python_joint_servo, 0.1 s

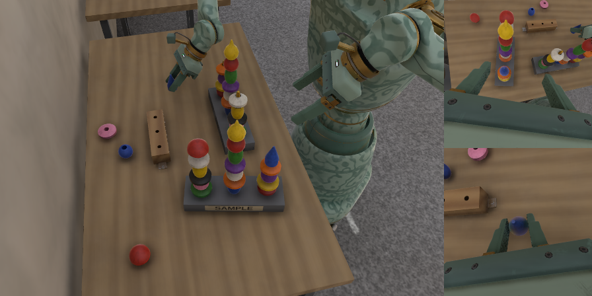R joints 107 32 -123 104 57 -66 117, 611 -159 65, 64 0 -77, -1 -100 -1, 31. L joints 124 86 -82 133 124 -87 46, 441 294 335, 55 -32 -77, -50 -86 0, 90. Torso joints 244. Base. Camera 768 720 826, -22 -58 -78, -93 36 0
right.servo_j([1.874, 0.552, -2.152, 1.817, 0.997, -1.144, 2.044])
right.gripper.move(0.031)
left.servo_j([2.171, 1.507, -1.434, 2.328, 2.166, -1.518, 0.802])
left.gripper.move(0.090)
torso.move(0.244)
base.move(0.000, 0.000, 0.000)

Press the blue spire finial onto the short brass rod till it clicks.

right.servo_j([1.958, 0.576, -2.128, 1.996, 1.095, -1.297, 2.140])
right.gripper.move(0.021)
